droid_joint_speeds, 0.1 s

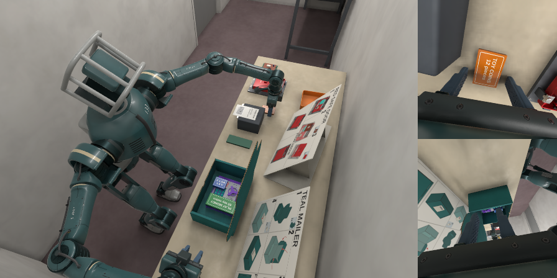R joints 102 64 -93 73 134 -91 -78, 497 -336 975, 0 66 -75, -100 0 0, 35. L joints 94 53 -105 52 100 -82 2, 551 495 816, 1 0 -100, -7 100 0, 76. Torso joints 279. Base. Camera 666 -469 1833, -28 53 -80, 92 39 -6

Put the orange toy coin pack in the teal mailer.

[0.00, 0.00, 0.00, 0.00, 0.00, 0.00, 0.00, 0.68, -0.01, -0.01, 0.00, -0.01, 0.00, 0.00, -0.01, 0.68, 0.000, 0.000, 0.000, 0.00]
